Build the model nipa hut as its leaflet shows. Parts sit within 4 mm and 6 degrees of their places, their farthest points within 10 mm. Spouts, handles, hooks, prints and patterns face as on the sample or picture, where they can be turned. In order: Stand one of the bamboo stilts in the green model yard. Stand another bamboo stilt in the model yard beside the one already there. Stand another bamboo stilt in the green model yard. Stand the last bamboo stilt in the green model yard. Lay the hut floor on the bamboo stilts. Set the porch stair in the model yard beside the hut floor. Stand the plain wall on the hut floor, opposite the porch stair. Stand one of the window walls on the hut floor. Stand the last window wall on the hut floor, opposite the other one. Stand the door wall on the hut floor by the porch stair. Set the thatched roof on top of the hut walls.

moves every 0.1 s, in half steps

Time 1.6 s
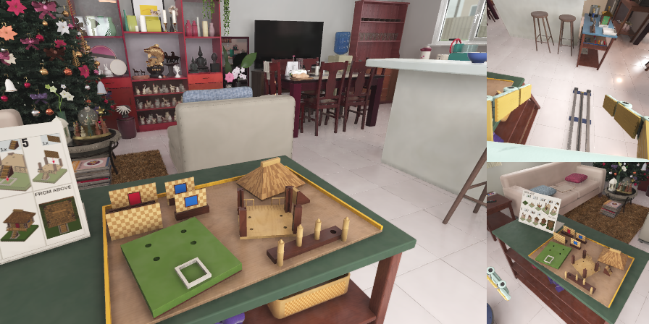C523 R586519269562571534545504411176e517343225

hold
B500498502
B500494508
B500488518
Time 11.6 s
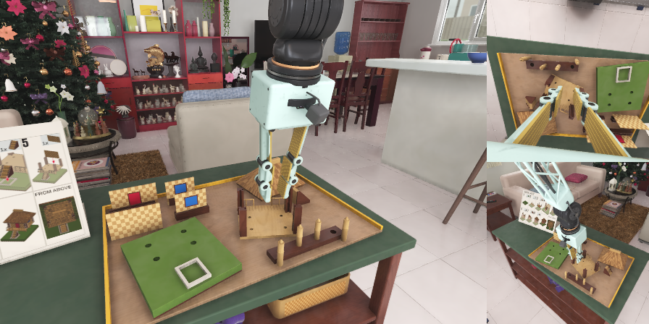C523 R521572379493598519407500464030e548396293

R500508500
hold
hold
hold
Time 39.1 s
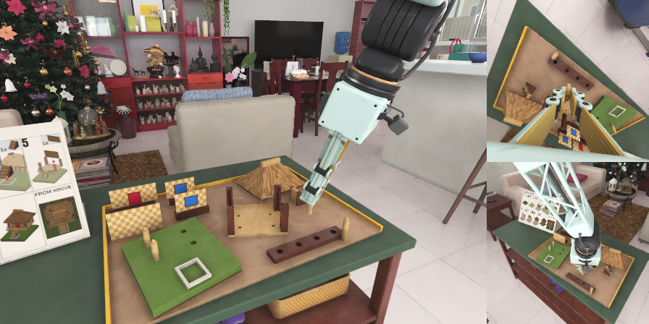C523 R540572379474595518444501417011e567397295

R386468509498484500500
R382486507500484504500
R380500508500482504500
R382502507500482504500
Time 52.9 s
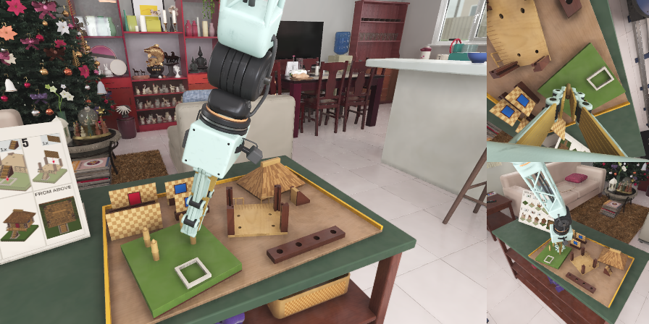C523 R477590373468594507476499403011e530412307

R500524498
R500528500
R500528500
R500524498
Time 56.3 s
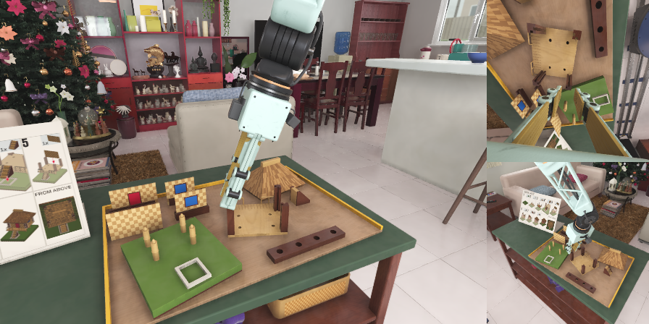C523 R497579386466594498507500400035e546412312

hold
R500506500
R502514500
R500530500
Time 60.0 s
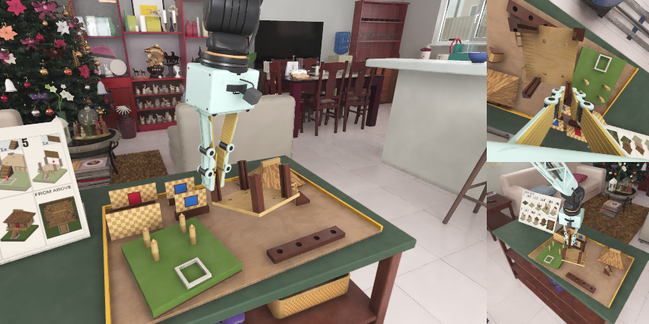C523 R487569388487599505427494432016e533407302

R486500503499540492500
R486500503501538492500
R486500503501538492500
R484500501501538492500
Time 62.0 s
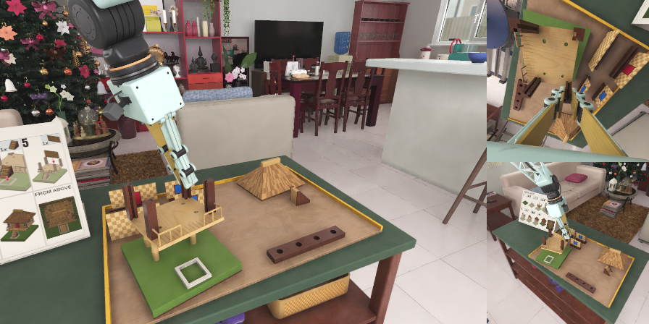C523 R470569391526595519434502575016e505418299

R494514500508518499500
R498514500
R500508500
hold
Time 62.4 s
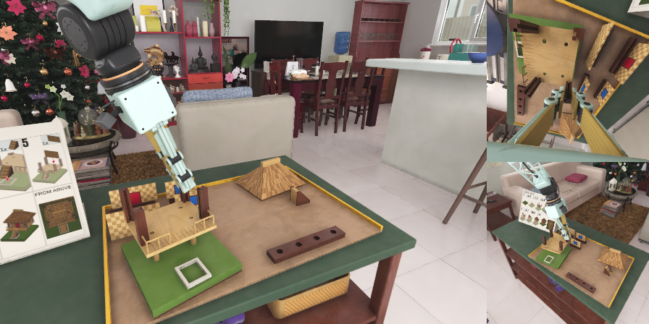C523 R470572391528594521441500580016e503420300

hold
hold
R500500500498500500500
hold
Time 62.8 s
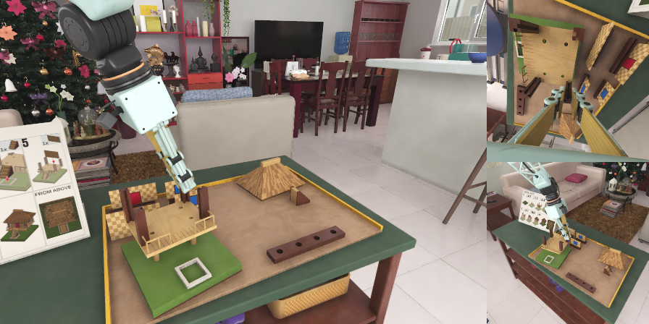C523 R470572391528594520440500580016e503420300

hold
hold
R502502498500502502500
R502506498
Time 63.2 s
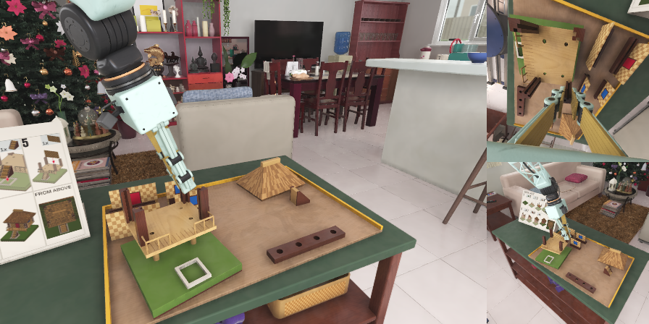C523 R470572391527594520441500581016e503420300

R502510500
R500512500
R498514500
R498514500
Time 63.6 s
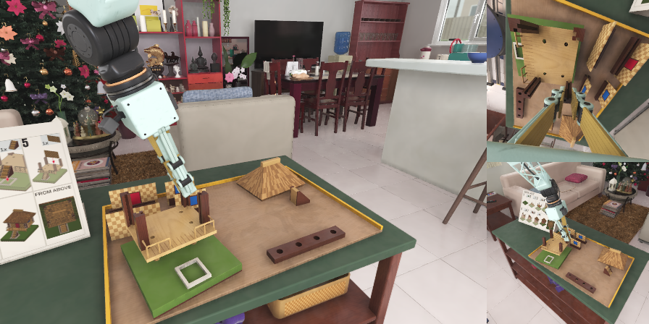C523 R470575391527594520441500581016e503421301

R500512500
R500508500
hold
hold
hold
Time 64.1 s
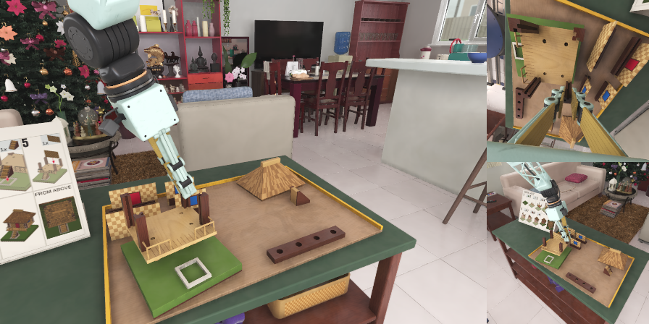C523 R470576391527594520441500581016e502421302

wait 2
R498506498502502500500
R500506498
R500506498500500500500
R502508500500500502500
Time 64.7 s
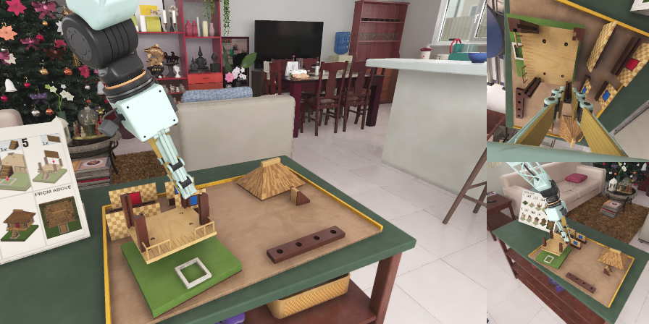C523 R470576391528594520441500581016e502421302

hold
R500506502
hold
hold
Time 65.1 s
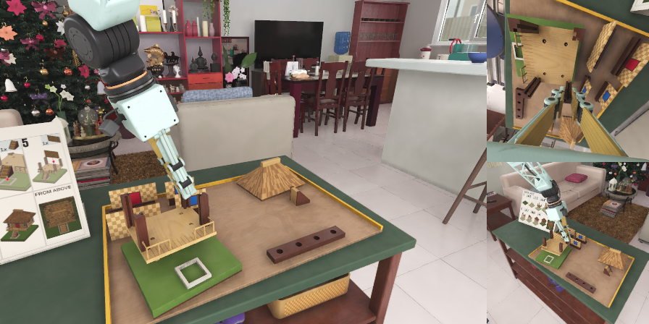C523 R470576391527594519441501581016e502422302

R500504498
hold
hold
hold
R500502500
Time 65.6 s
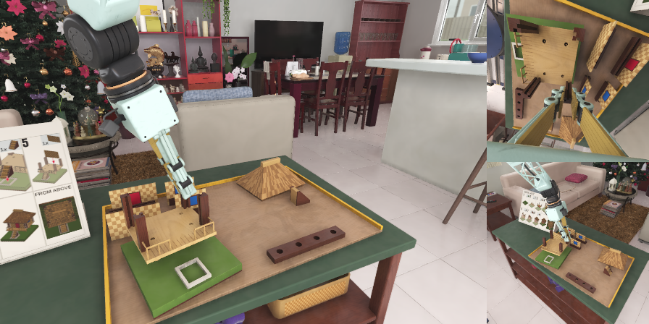C523 R470576391527594520441500581016e502421302

R500502500502500500515
R500500500
hold
hold
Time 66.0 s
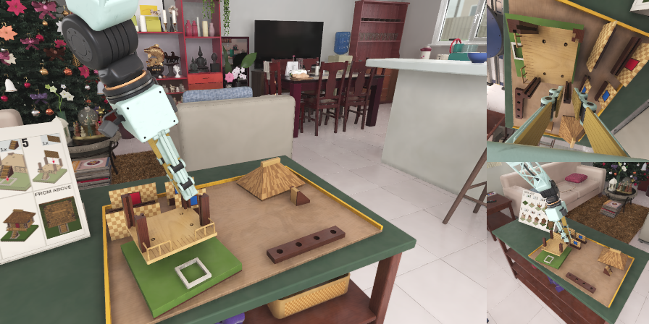C523 R470576391527594521441499581031e502421301

hold
hold
R500490500500500500524
R500476500
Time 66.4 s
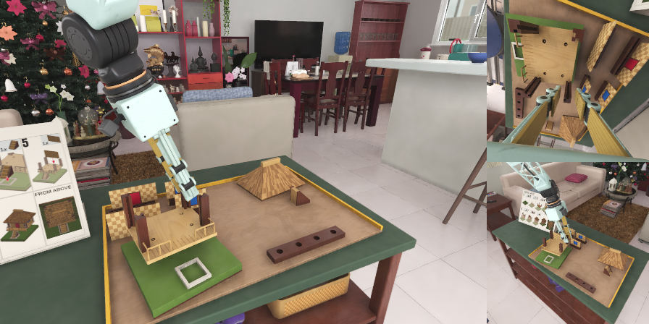C523 R470575391527594521441499581047e502421301

R500450500
R502430502498498500500
R510432503496490498500
R521454508492480497500
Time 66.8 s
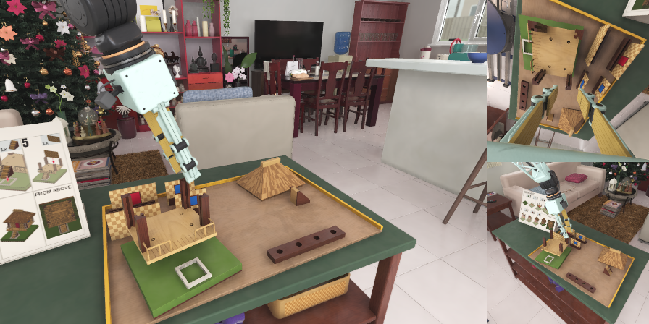C523 R470563391527594521439500579055e506415297

R537478517486462495500
R554492526481446493500
R563500529479438494500
R560502527480436496500
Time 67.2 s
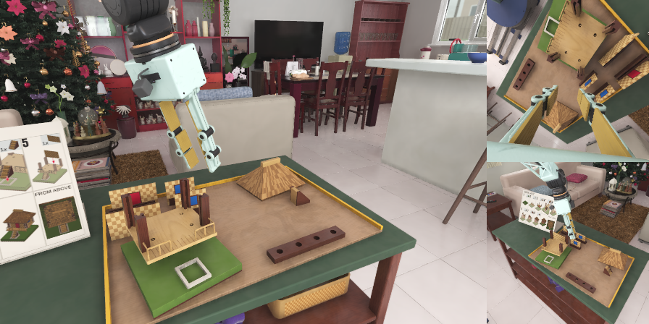C523 R482561396523596518413512549055e514413299

R560500527480436496500
R560500527482436495500
R560500527482436495500
R560500527484436495500
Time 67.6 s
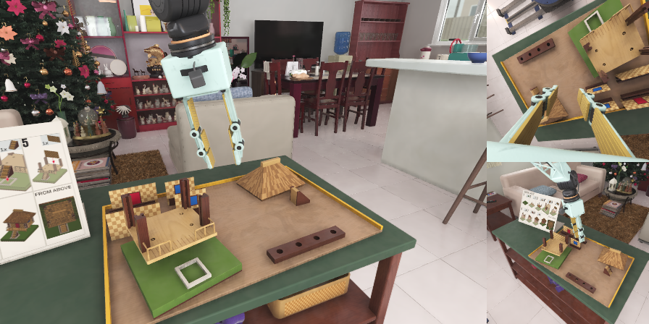C523 R492561401519597514402518509055e523412303

R558500527484436497500
R558500527486436497500
R560500527486436497500
R558500525486436497500
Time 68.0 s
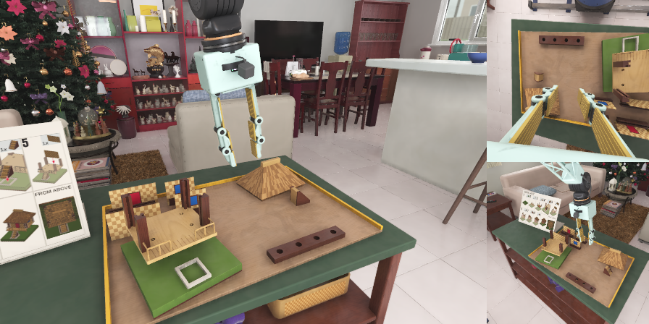C523 R506560407514598510411517457055e531412307

R560500527488436499500
R560500527488434501500
R560500527488434501500
R558506527490434501500
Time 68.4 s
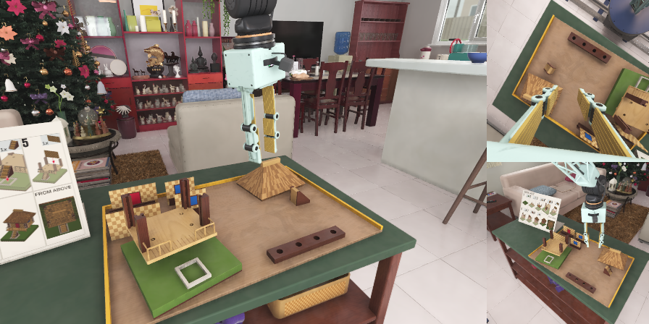C523 R518561413509599507441511420055e540413312

R558510527490436501500
R560522527492434501500
R561538529492432501500
R562554527492432503500
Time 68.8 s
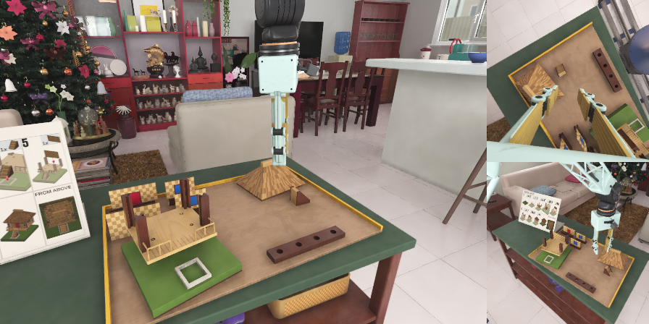C523 R531566419505600503484504401055e547417318

R562564527492432505500
R562568527494434504500
R554568526496440504500
R546560520498450504500
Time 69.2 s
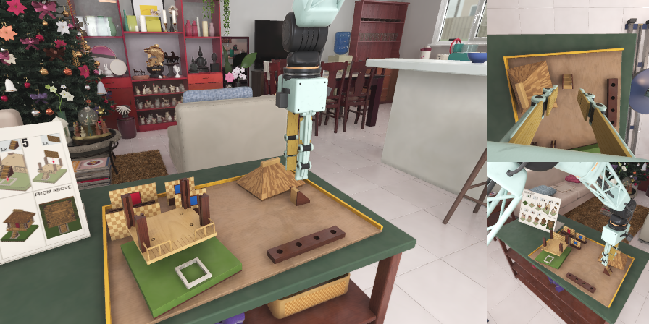C523 R541578424501600500524500403055e555426328

R527544512500468502500
R512522505502486500500
hold
R500502500
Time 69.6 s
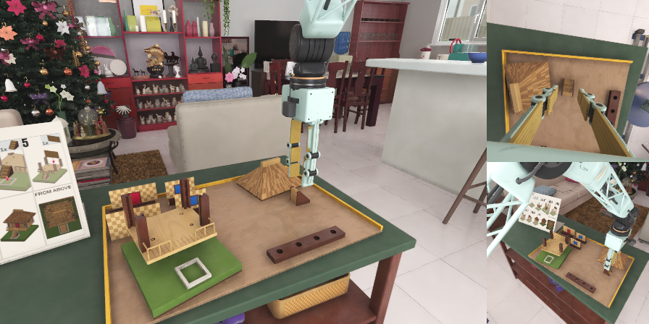C523 R545584425500600500539500408055e557429332

hold
hold
hold
R500504500
R500510500500498500500
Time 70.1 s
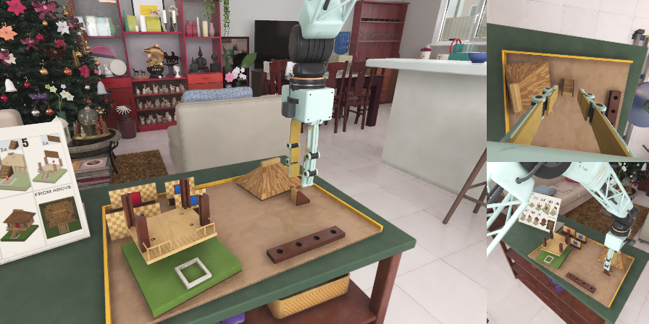C523 R545585425500600500538500408055e557429332

R500526500
R500540500
R500548500
R500544500
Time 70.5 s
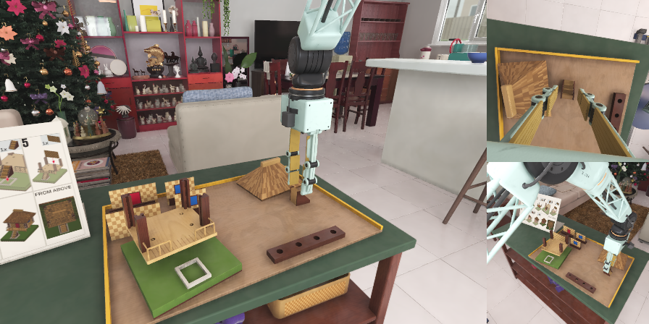C523 R545591425500600500539500408055e557433335

R500530500
R500518500
R500504500
hold
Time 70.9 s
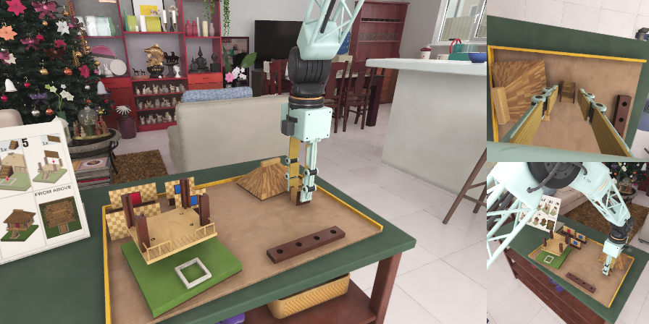C523 R545596425500600500539500408055e557435336

hold
R500500500500500500460
R500500500500500500460
R500500500500500500460
hold
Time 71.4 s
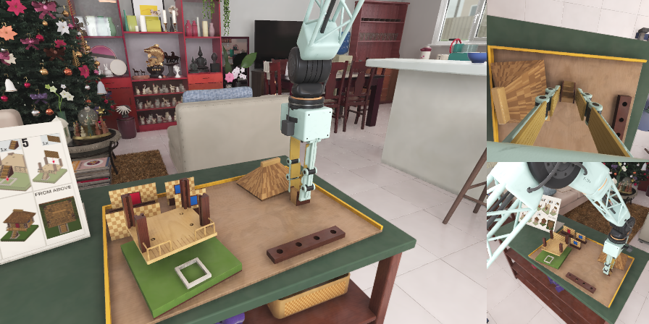C523 R545596425500600500539500408037e557435336

R500500500500500500460
R500500500500500500490
R500500500500500500490
R500500500500500500490
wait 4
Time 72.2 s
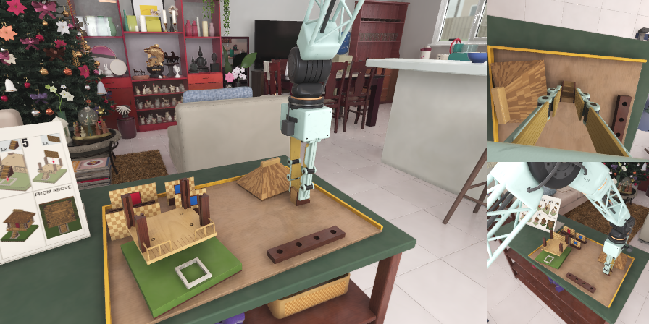C523 R545596425500600500539500408035e556435336

R500492500
R498480500
R493454493500504500500
R485432483500510500500
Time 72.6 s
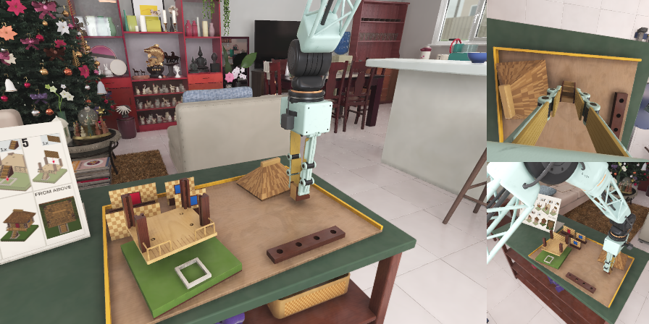C523 R544590424500600500537500407035e556432334

R465412459500522500500
R445408438498532500500
R429416421498540500500
R423434414496544500500
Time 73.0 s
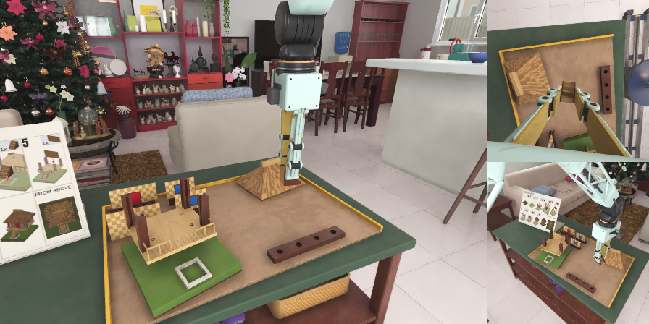C523 R533573411500600502514502401035e552418320

R421462410496546500500
R421484410494546500500
R419498410494546502500
R421500410496544502500
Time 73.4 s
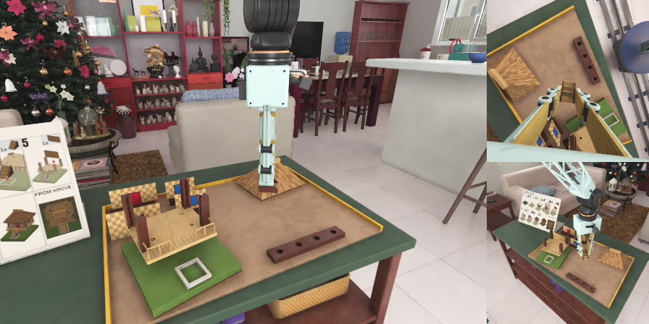C523 R516569393500600501482501402035e544409308

R421500410496544502500
R421502410496546502500
R419502412496546502500
R421502410496546502500
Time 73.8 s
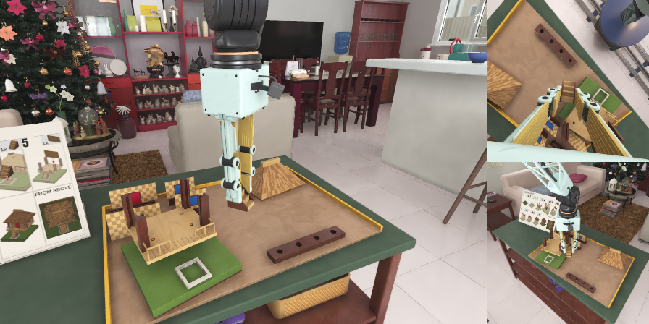C523 R500569375500600501451501413035e535403297

R421500410496546502500
R421500412496546502500
R425502416496544502500
R432506423496538502500
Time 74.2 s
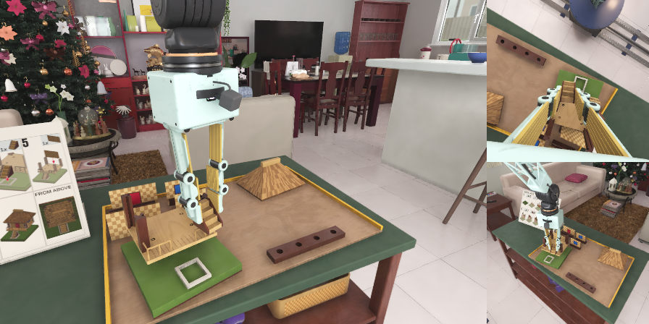C523 R485569358501600501426501433035e527400287

R449518444496528502500
R469536466496516502500
R487554487496508502500
R496566496
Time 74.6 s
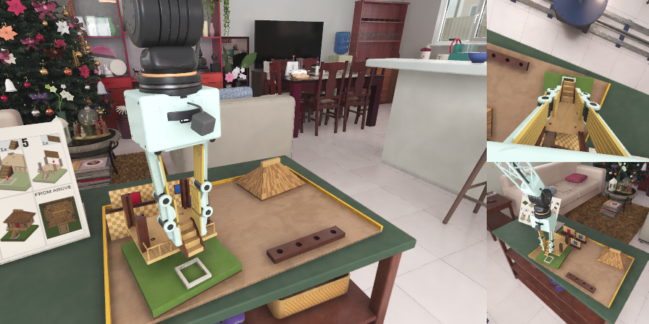C523 R479577352500600500419500441035e521401287

R500566500
R500556500
R502536500
R500518500
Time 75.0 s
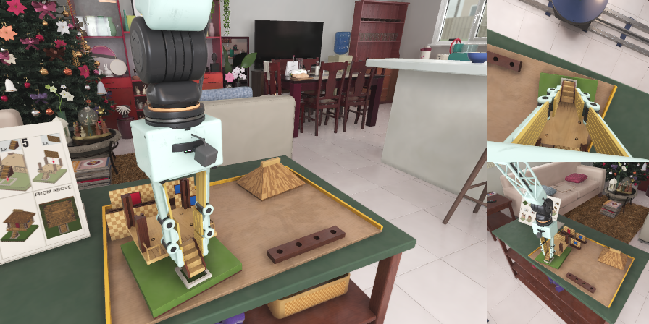C523 R479587351500600499419500441035e518407293

R500504500
hold
hold
R500500500
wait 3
R500502500
R500506500
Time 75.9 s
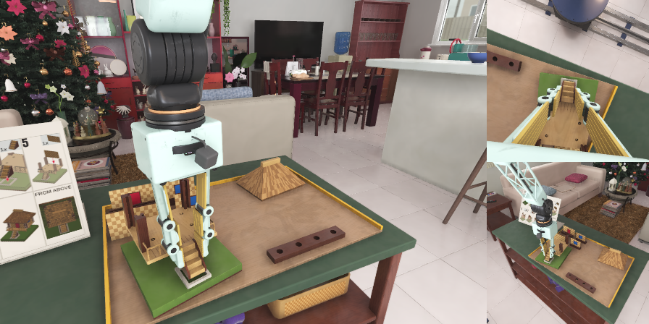C523 R479587351500600500419500441035e517407294

R500510500
R500514500
R500516500
R500516500
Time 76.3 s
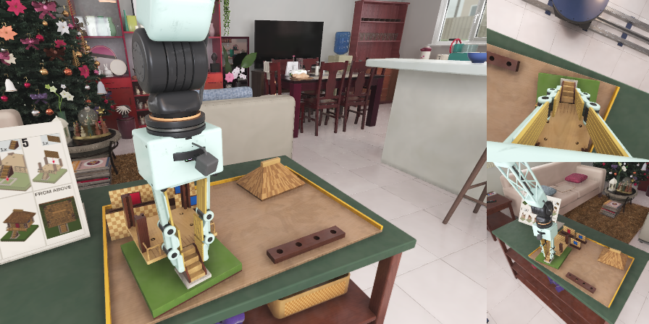C523 R479590352500600500419500441035e516409295

R500510500
R500506500502500500500
hold
hold
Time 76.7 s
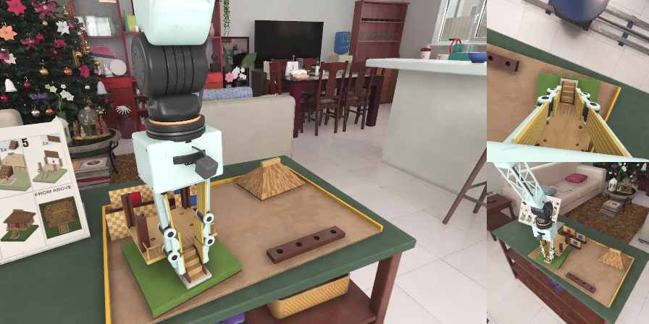C523 R479591351500600500419500441035e516409296

R500500500
hold
hold
hold
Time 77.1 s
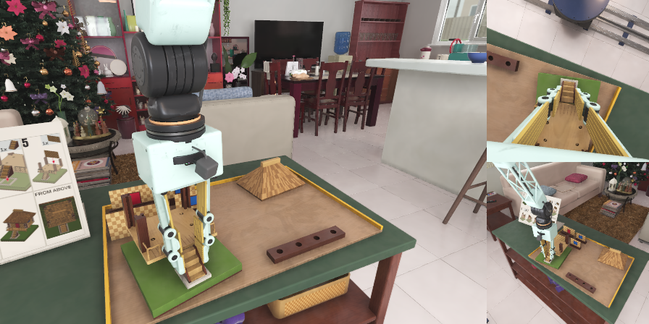C523 R479591352500600500419500441035e516409295

R500500500500500500516
hold
hold
hold
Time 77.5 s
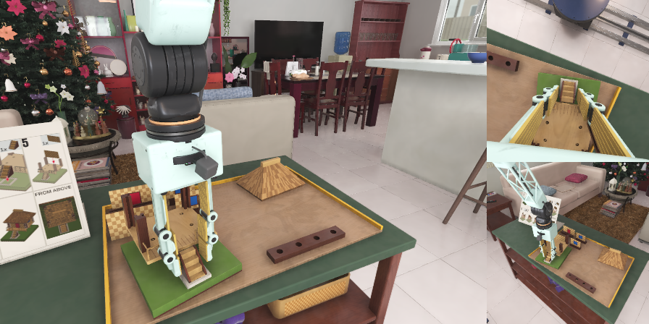C523 R479591352500600500419500441052e516409295

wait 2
R500494500
R500482500
R500454500
R498426502498498500500
